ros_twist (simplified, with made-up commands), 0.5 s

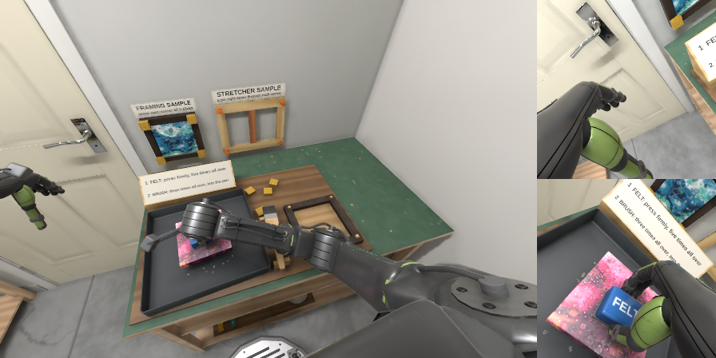R 457 53 891, -1 1 -100, 99 16 0, 39, tips 17 18 124, 24 72 125, 6 72 125, -10 43 56, -22 42 51. L 597 389 1010, 0 0 -100, -100 0 0, 96, tips 15 12 123, 21 -106 124, 4 -106 125, -13 -107 122, -28 -104 102. Base. Camera 98 -26 1429, 66 -25 -70, -35 -94 0

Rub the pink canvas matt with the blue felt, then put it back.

right_twist: {linear: {x: 0.019, y: -0.050, z: 0.080}, angular: {x: 0.00, y: 0.00, z: -0.18}}
right_gripper: {position: 0.023}
right_thumb: {thumb_x: 0.000, thumb_y: 0.000, thumb_z: 0.000}
right_index: {index_x: 0.000, index_y: 0.000, index_z: 0.000}
right_middle: {middle_x: 0.000, middle_y: 0.000, middle_z: 0.000}
right_ring: {ring_x: 0.000, ring_y: 0.000, ring_z: 0.000}
right_little: {little_x: 0.000, little_y: 0.000, little_z: 0.000}
left_twist: {linear: {x: -0.038, y: -0.098, z: -0.015}, angular: {x: 0.01, y: -0.01, z: -0.33}}
left_gripper: {position: 0.071}
left_thumb: {thumb_x: 0.000, thumb_y: -0.036, thumb_z: 0.002}
left_index: {index_x: 0.000, index_y: 0.036, index_z: 0.003}
left_middle: {middle_x: 0.000, middle_y: 0.035, middle_z: 0.000}
left_ring: {ring_x: 0.000, ring_y: 0.036, ring_z: 0.000}
left_little: {little_x: 0.000, little_y: 0.018, little_z: 0.010}
cmd_vel: {linear: {x: 0.000, y: 0.000}, angular: {z: 0.000}}
